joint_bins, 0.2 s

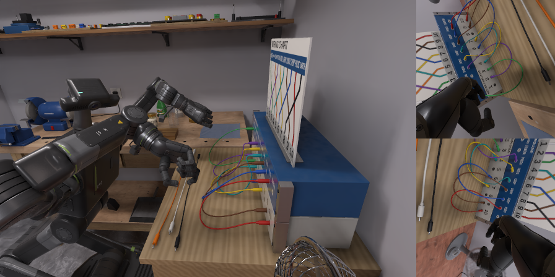R joints 152 45 -104 121 74 -93 11, 500 -246 178, 34 -75 -56, 82 53 -21, 12, tips 17 28 106, 17 66 108, 7 44 74, -10 41 66, -22 39 59. L joints 152 47 -105 120 76 -81 -2, 522 226 178, 51 66 -55, -66 71 24, 12, tips 18 -28 107, 18 -66 107, 6 -43 74, -10 -40 66, -22 -39 60. Torso joints 136. Base. Camera 612 -694 513, -9 91 -41, 100 8 -4

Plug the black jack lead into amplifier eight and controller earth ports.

129 126 125 132 128 116 146 32 128 128 128 128 128 128 128 128 128 128 128 128 128 128 128 124 120 135 137 123 100 164 33 128 128 128 128 128 128 128 128 128 128 128 128 128 128 128 129 128 128 128
